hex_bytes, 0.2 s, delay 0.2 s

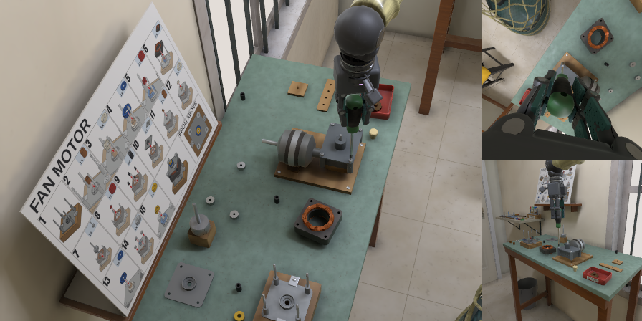R 135 1025 861, 1 100 5, -100 1 -5, 31. Camera 1278, -8 80 59, 100 9 0

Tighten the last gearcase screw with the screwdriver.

7FF7F47FE7C47F132BD24
